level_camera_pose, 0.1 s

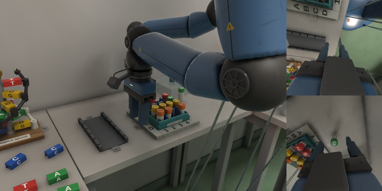R -23 366 897, 0 100 0, -31 0 95, 75. L -4 338 578, 0 100 0, 55 0 -84, 38. Base. Camera 452, 1 42 91, 100 -3 0
R494592474500600500469500595075 L499585394500600500555500416038 B500500500

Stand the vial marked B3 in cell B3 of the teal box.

R494595474500600500469500595035
